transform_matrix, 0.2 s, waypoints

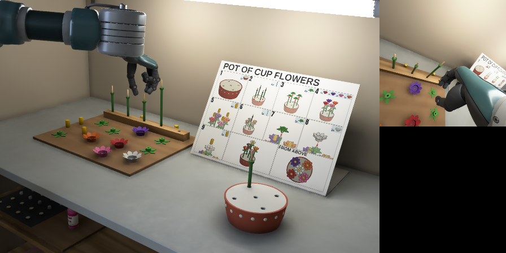R 530 -388 175, 0 -1 -100, 78 -62 1, 26, tips 15 26 124, 23 67 125, 7 68 125, -10 41 66, -22 39 59. Base. Camera -699 -898 543, 90 26 -34, 29 -96 3
matrix: 0.624 0.782 0.003 0.530 0.782 -0.623 -0.009 -0.388 -0.005 0.008 -1.000 0.175; gripper: 0.026; thumb: 0.015 0.026 0.124; index: 0.023 0.067 0.125; middle: 0.007 0.068 0.125; ring: -0.010 0.041 0.066; little: -0.022 0.039 0.059
base: 0.000 0.000 0.000

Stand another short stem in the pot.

matrix: 0.652 0.758 -0.001 0.609 0.758 -0.652 -0.006 -0.321 -0.005 0.003 -1.000 0.173; thumb: 0.015 0.027 0.124; index: 0.024 0.066 0.125; middle: 0.007 0.067 0.125; little: -0.021 0.039 0.059
base: 0.000 -0.001 0.000
